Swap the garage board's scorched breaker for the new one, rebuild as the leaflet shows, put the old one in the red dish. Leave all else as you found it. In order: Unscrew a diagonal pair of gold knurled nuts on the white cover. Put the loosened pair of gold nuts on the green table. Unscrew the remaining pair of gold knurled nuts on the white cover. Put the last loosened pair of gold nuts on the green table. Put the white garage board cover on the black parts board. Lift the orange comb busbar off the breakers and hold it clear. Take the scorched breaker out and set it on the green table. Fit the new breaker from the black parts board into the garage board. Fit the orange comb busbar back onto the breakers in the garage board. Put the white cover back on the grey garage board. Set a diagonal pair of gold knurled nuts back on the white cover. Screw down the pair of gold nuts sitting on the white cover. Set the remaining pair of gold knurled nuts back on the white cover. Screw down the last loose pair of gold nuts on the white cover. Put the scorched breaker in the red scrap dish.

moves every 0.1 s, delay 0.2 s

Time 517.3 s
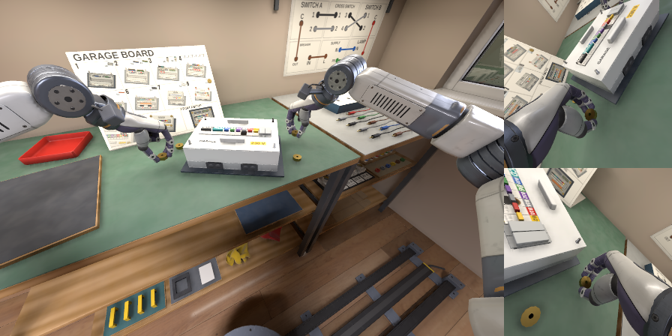C541 R537573382500600500453500588017t516530625i524563625m506562624r490543556l478542551e606542304 L434573348500600500443500418018t515470624i524437625m506437625r490458556l478458551e365537268 E498541

R500512500t500517495m500493498 L500513500
R500506500 L500507500
L500502500
hold
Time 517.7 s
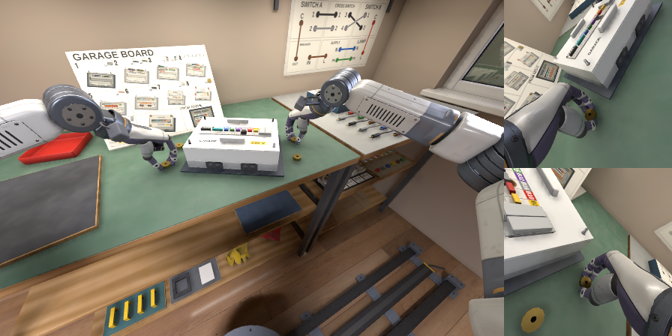C541 R537578382500600500453500588018t515530625i524563625m506563625r490543556l478542551e607543303 L434578348500600500442500418018t515470624i524437625m506437625r490457556l478458551e365539268 E498541

hold
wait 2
Rt501508498i499495499m500496499 Lt501493498i499504499m500503499
Rt500499500i500499500m500499500 Lt500499500i500501500m500501500
Rt500498500i500502500m500502500 Lt500502500i500498500m500498500
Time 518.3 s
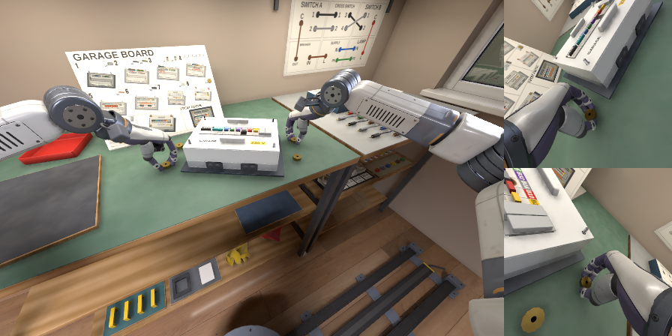C541 R537578382500600500453500588018t514530624i524563625m506563625r490543556l478542551e606543303 L434578348500600500442500418018t515470624i524437625m506437625r490457556l478458551e365539268 E498541

Rt500496500i500504500m500504500 Lt500504500i500496500m500496500
Rt500491500i500511500m500511500r500499502l500499501 Lt500509500i500490500m500490500r500501502l500501501
Rt500490500r500500504l501497503 Li500491500m500490500r500500504l501502505
Rt501491500i500506500m500506500r500499504l500498505 Lt500505500m500494500r500501504l500501503
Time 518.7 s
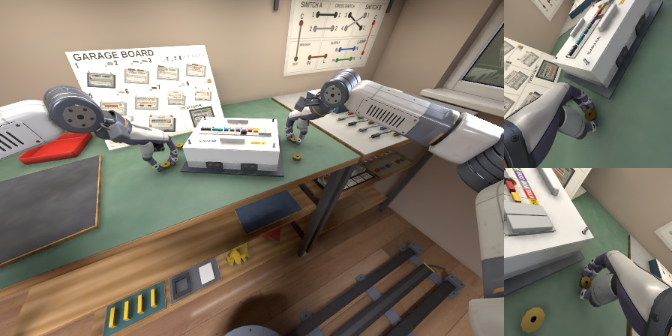C541 R537578382500600500453500588027t514526625i524568626m506568626r490543556l478541551e606543303 L434578348500600500442500418028t515475625i524432625m506432625r490457557l478458551e365539268 E498541

Rt501497500i500501500r500497504 Li500498500r500503504l501502505
Rt500501500r500498504l500500502 Lr500502504l500501504
Rt500502500r500499505l501500502 Lr500501505
R500496500 L500496500l500500502
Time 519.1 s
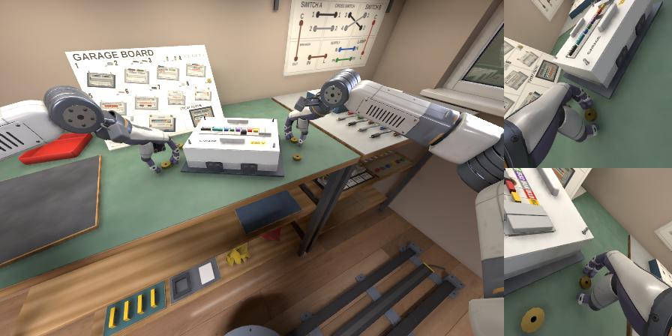C541 R537578382500600500453500588040t515518625i524574626m506574626r490540562l478539556e606543303 L434578348500600500442500418039t515480625i524426625m506426625r490460562l479461557e365539268 E498541

R500487500l500500502 L500488500
R499474500l500500502 L500475500l501500501
R500461500500498500500 L500463500500498500500e504485502
R501454501500494500500l500500502 L501456500500496500500e505481502
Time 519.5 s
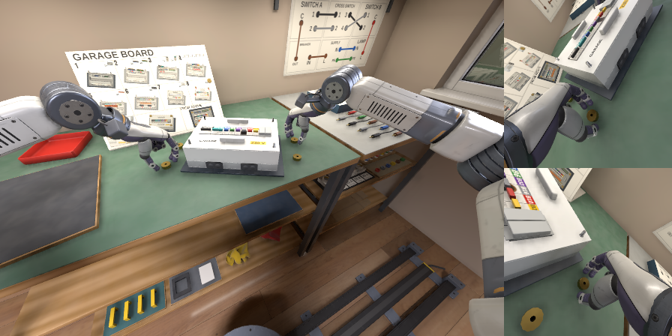C541 R537573382500600500453500588039t515520625i524573626m506574626r490540566l478539558e606541304 L434573348500600500442500418039t515480625i524426626m506426625r490460565l478461559e365537268 E498541

R503452502500490500500 L503454501500493500500e507479504
R507458507500488500500 L508458503500490500500
R512466512500488500500 L514466506501490500500
R518476518500489500500 L523476509501490500500
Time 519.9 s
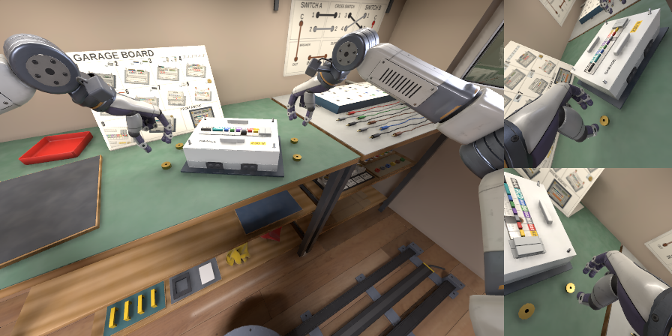C541 R538554383500600500443500582039t515520625i524573626m506574626r490540566l478539560e602535305 L435555348501600500450500413039t515480625i524426626m506426625r490460566l479461559e368529270 E498541

R522485521500490500500 L533486513500490500500
R521491520500492500500 L541492516500489500500
R516497515500494500500 L546497517501489500500e532477528
R509498509 L548499518501489500500e536476528
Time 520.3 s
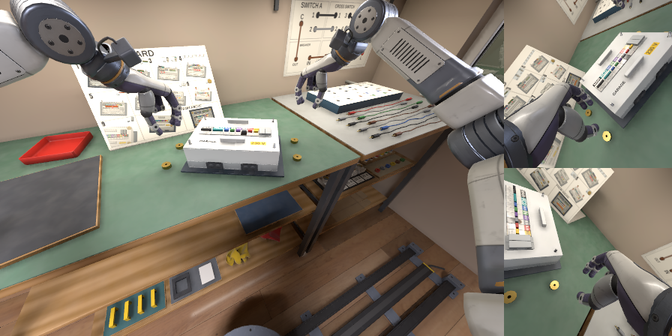C541 R545547390500600500433500574039t515520625i524573626m506574626r490540566l478539560e598533308 L446548352501600500462501408039t515480625i524426626m506426625r490460566l479461559e374523276 E498541

R504499504 L550499518501489500500e541478529
L549498518501489500500e543481528
L548499518501489500500e546483526
L544499517501490500500e544486522
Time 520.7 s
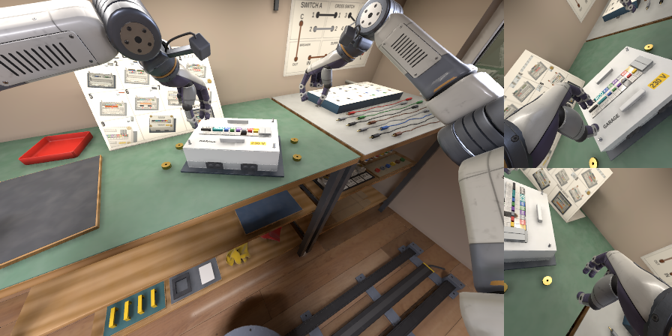C541 R548546393500600500430500571039t515520625i524573626m506574626r490540566l478539560e594532309 L468547361500600502479502402039t515480625i524426626m506426625r490460566l479461559e393512291 E498541

L537499514501492500500e539490517
L528499510500494499500e530494512
L519500507500496499500
L511500504501497500500
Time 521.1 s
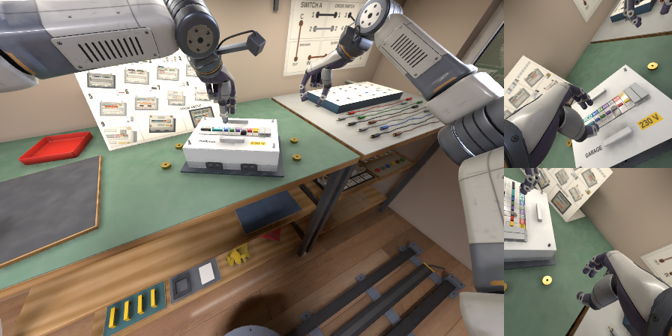C541 R548546393500600500430500571039t515520625i524573626m506574626r490540566l478539560e594532309 L482547366500600502490502401039t515480625i524426626m506426625r490460566l479461559e406508297 E498541

hold
hold
hold
hold
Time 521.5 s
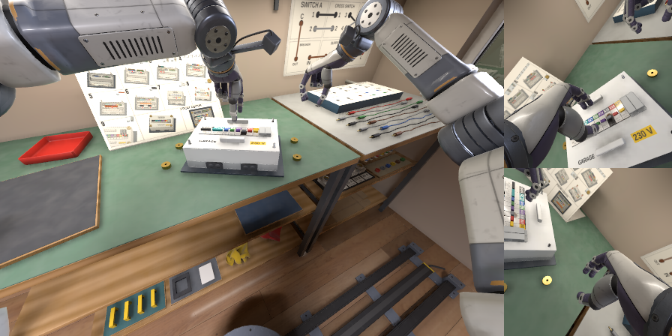C541 R548546393500600500430500571039t515520625i524573626m506574626r490540566l478539560e594532309 L487547367500600503494503400039t515480625i524426626m506426625r490460566l479461559e413507299 E498541

Lt500506501i500491500m500497501r500500501
Lt500525500i499472497m500482500r499499515l500501505
Lt500542492i498455488m499467495r497477541l499495528
Lt498545484i497457483m498454486r495436546l494461545
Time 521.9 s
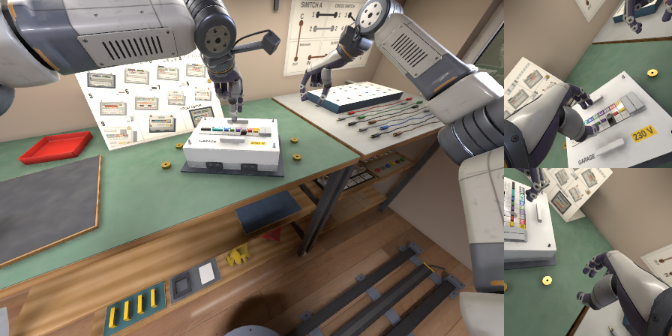C541 R548546393500600500430500571039t515520625i524573626m506574626r490540566l478539560e594532309 L487547367500600503494503400054t515487626i524416626m506421626r490460569l479461560e413507299 E498541

Lt499534482i498470484m498461484r496412522l491421524
Lr500431498l490421497
Lt501507493l494451479
Lm499497498r502491494l499484486
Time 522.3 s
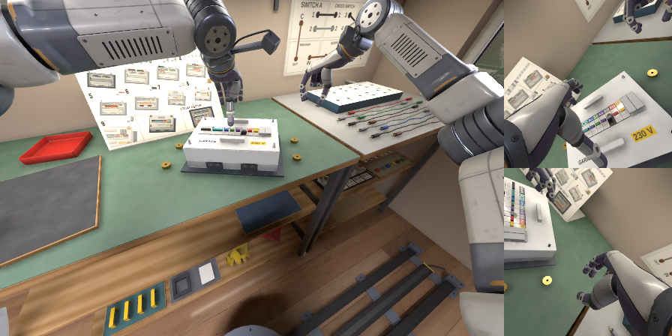C541 R548546393500600500430500571039t515520625i524573626m506574626r490540566l478539560e594532309 L487547367500600503494503400096t514533610i522373609m505375612r485388614l472406604e413507299 E498541

Rt500506500i500494500m500494500 L500502500l501496495
L500509500m500499499
Rt500506500i500494500m501494500 L500518500r500499500
Rt500505500i500495500m501495500 L500523500499501500500
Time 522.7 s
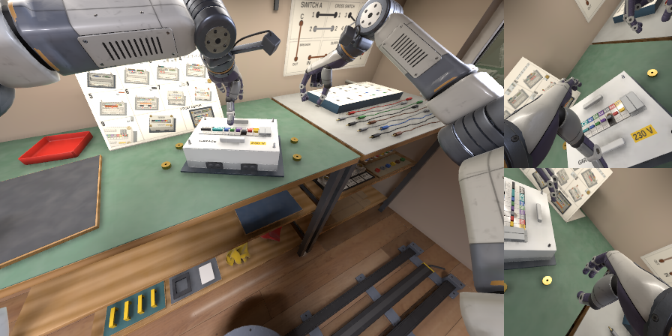C541 R548546393500600500430500571033t515522625i524571626m506571626r490540566l478539560e594532309 L487547367500600503494503400096t515537606i522370607m504370609r488370604l470376585e413507299 E498541

Rt500503499i499497499m500498499 L500524500
Rt500508498i499495499m500495498r500500499l501500498 L500520500
Rt500503499i500498499m500498499r499500500l501500500 L500515500
Rt500507498i500496499m500496499r500500498l501500498 L500508500
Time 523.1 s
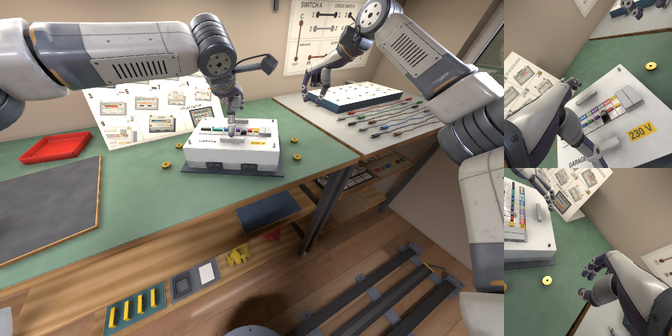C541 R548546393500600500430500571020t515529624i523564625m506565625r490540565l478539560e594532309 L487557367500600502493502400096t515537606i522370607m504369608r488369604l470376585e411511301 E498541

Rt501510497i499494498m499495498r500500497l500500497 L500503500e500498499
Rt501511497m499494499l501500497
Rt499494502i500504501m500503501r500500502l500500502
Rm501505502r500500502l500500502
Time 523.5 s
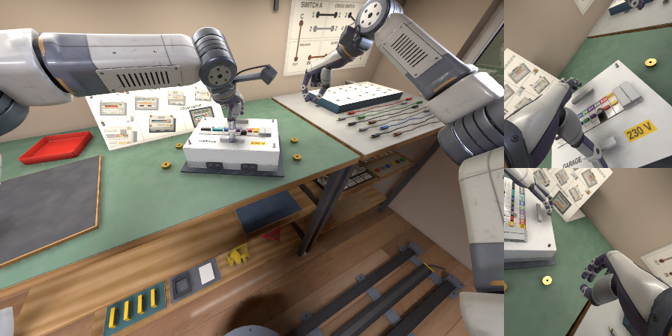C541 R548546393500600500430500571007t516538622i523559624m506560623r490540563l479539557e594532309 L487560367500600502493502400096t515537606i522370607m504369608r488369604l470376585e411512302 E498541

Ri501506502r500500502
Rm500502501r500500501l500500501
hold
Rr500500501
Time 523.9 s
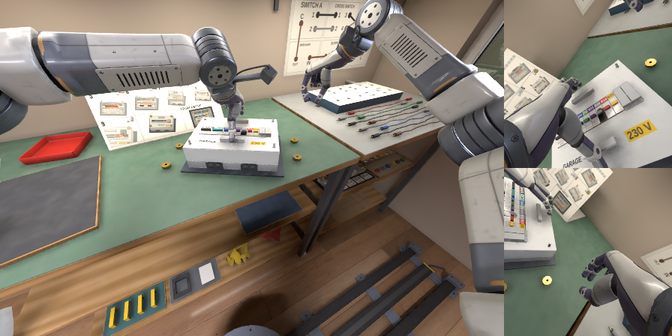C541 R548546393500600500430500571020t515530624i524564625m506564625r490540566l479539559e594532309 L487559367500600502493502400096t515537606i522370607m504369608r488369604l470376585e411511302 E498541

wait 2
Lt500495505i500505504m500505504r500506505l502505506
hold
Li500505504m500505504r500506505
Lt500497503i500504504m500504504r500505504l501505505
Li500504503m500504504r500505504l501505505
Lt500497502i500504504m500504504r500505504l500505505
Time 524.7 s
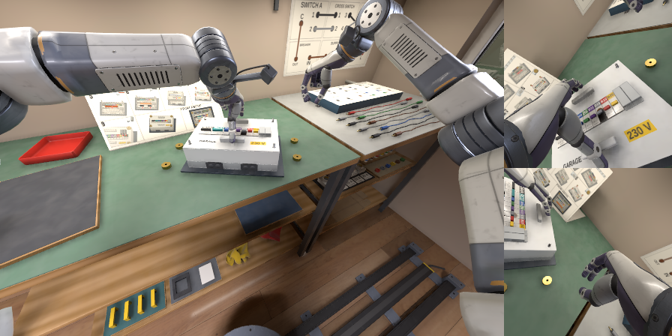C541 R548546393500600500430500571020t515530624i524564625m506564625r490540566l479539559e594532309 L487559367500600502493502400096t515532611i521375611m504375612r488375610l471381590e411511302 E498541

Lt500497502i500505504m500505504r500505504l500505504
Lt500496502i500505504m500506504r500505504l500505504
Lt500497502i500507504m500506504r500506504l500505504
Lt500496502i500506504m500506503r500506504l500505503
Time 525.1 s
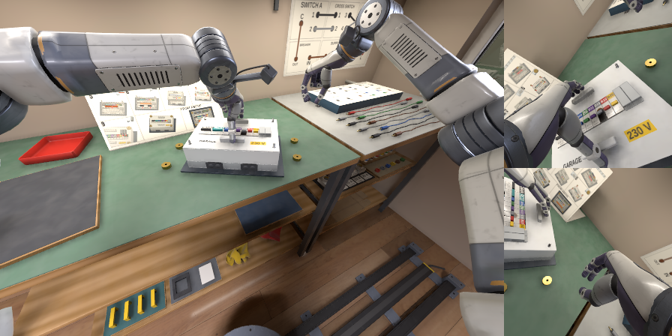C541 R548546393500600500430500571020t515530624i524564625m506564625r490540566l479539559e594532309 L487559367500600502493502400096t515528614i521381616m504380617r488381615l472388597e411511302 E498541

Lt500498502i500504502m500505503r500507504l500504503
Lt500499500i500501500m500501500r500502501l500502501
Lt500491504i499506502m500503501r500505502l500499500
Lt500481507i499511504m500506501r500507502
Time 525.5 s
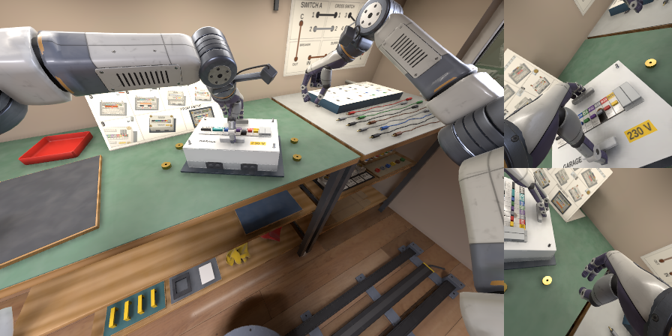C541 R548546393500600500430500571020t515530624i524564625m506564625r490540566l479539559e594532309 L487559368500600502493502400096t515525616i521385619m504385621r488385618l472393601e411511302 E498541

Lt500474508i499515505m500509501
hold
Lt500474507i500517506m500510503l500501500
Lm500511503r500508502
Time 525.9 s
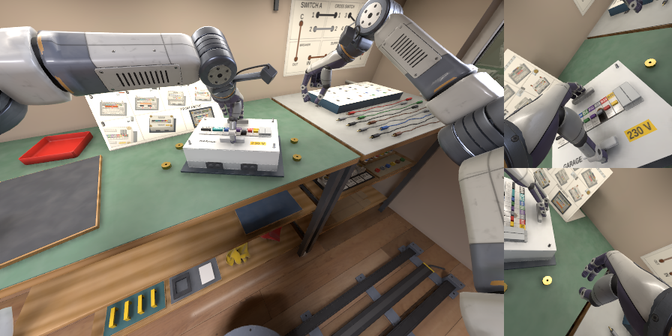C541 R548546393500600500430500571020t515530624i524564625m506564625r490540566l479539559e594532309 L487559367500600502492502400096t515523617i521385619m504385620r488385618l472394601e411511302 E498541

hold
Lr500507502
hold
hold
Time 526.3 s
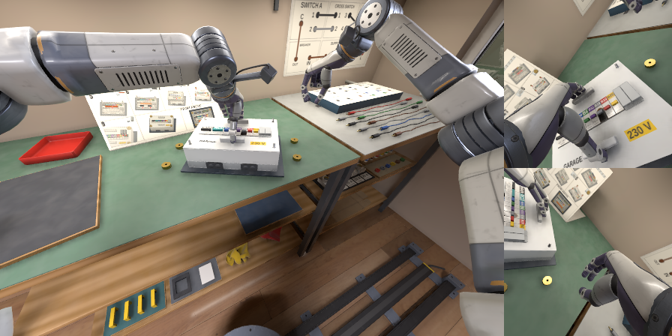C541 R548546393500600500430500571020t515530624i524564625m506564625r490540566l479539559e594532309 L487559367500600502492502400096t515523617i521385619m504385621r488385618l473398603e411511302 E498541

L500497500
L500491501
L500482501t498476506
R500500499500499500500 L500474500
L500466500
L500462500t497476506e506485493
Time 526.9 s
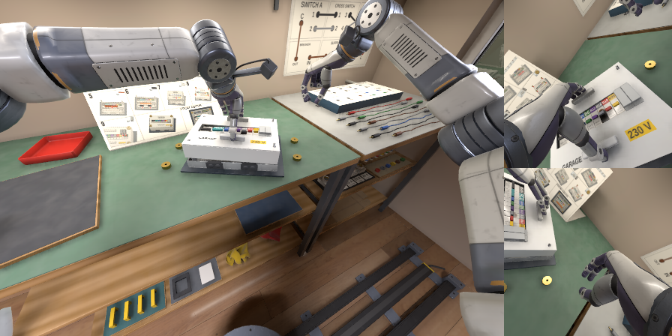C541 R548546393500600500430500571020t515530624i524564625m506564625r490540566l479539559e594532309 L487555367500600502492502400096t516523618i521385619m504385621r488385618l473398603e411510301 E498541

L498464499e504486492
R499499499500501500500 L495473497e499491493
R493500495501503501500 L486484494500503500500t496477506r501507502e487498492
R483500490502506502500 L477492490500506500500e474503489
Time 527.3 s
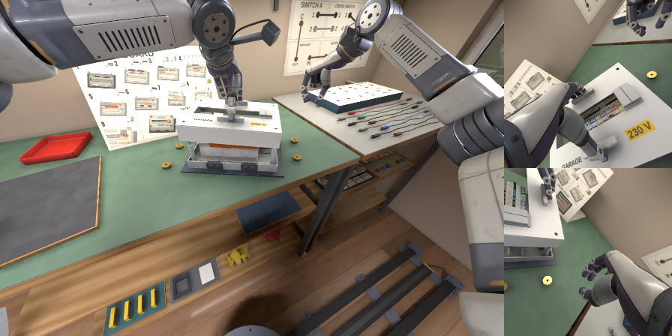C541 R548547393500600500429500571020t515530624i524564625m506564625r490540566l479539559e594532309 L486541367500600502493502400096t516523618i521385619m504385621r487385618l473398603e413505298 E498541

R471501481504510503500 L465496484500509500500e460508483
R461500474506514504500 L456498479500512499500e452513478
R456501470507516505500 L450499476500513499500t495477506e448518473
R453501469507516505500 L449499476500513500500e452520472
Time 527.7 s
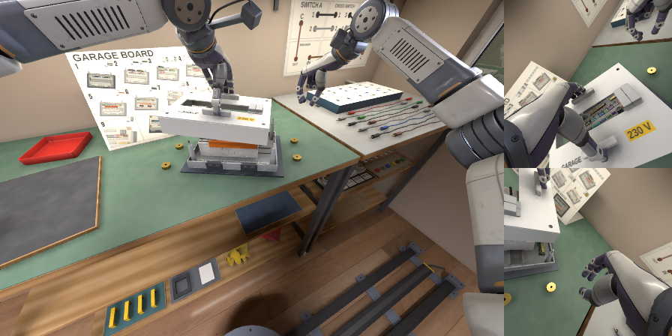C541 R542547389498600503435496576020t515530624i524564625m506564625r490540566l479539559e598533307 L478538363500600502485502401096t516523618i521385619m504385621r488385618l473398603e404506294 E498541

R453502469508517505500 L449499477500513501500e456522471
R452502469508517505500 L450499477500513500500e460523469
R452501468508517505500 L449500477499513500500e464523468
R452501469508517504500 L449499477499513500500
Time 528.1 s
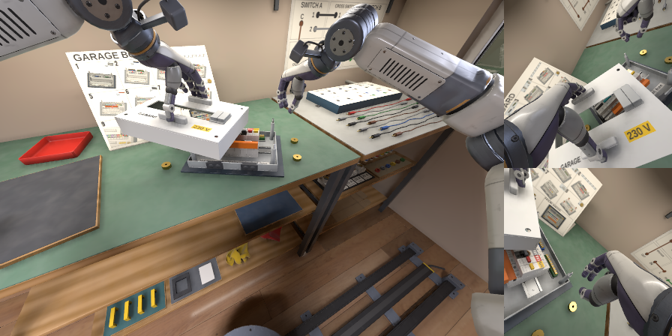C541 R521547376493598517458482589020t515530624i524564625m506564625r490540566l479539559e601530304 L454538353501600503464503407096t514523618i521386619m504385621r488385617l473397603e379517279 E498541

R451502469508517503500e463479513 L450499477500513500500
R452502470508517502500e454477514 L450499477500513500500t497478505r500508503
R456502472508516501500e451478512 L449499477500513500500
R462503475507514501500 L449499477500513500500
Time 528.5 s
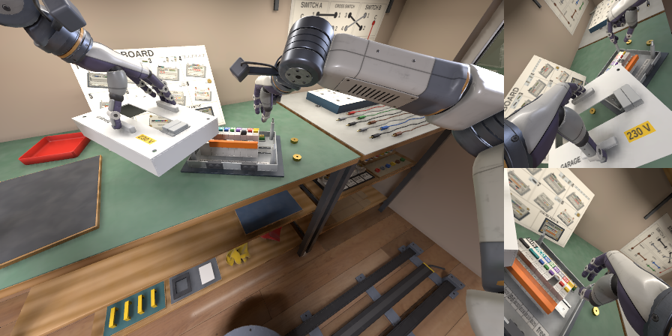C541 R501548364494595530481469593020t515530624i524564625m506564625r490540566l479539559e587522309 L433538343502600502448503415096t514523618i521386619m504385621r488385617l473397603e367527266 E498541

R472507481506512501500 L450500477500513501500
R481512487505510500500 L450500477499513501500
R490515493504508500500 L450499477499513500500t497480506i500518506m501512503r501510503
R495514497503506500500 L451499477500513500500
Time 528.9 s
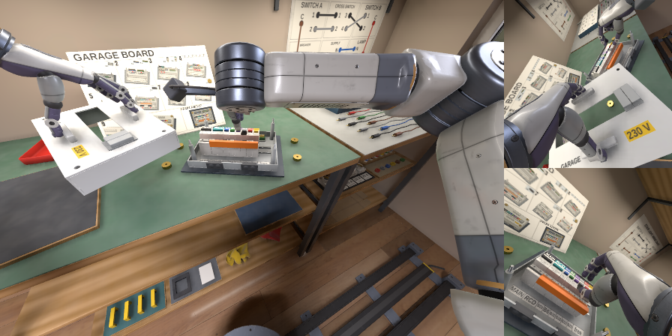C541 R488549356499592540498460592020t515530624i524564625m506564625r490540566l479539559e573517312 L415538335502600502434503425096t514522618i521385619m504385621r488385617l473397603e362534258 E498541

L455501479500512501500
R500503500 L459503481500511501500t498478506i500516505m500510502r500507503
R501500500 L469510486500509500500
L478519490499506500500
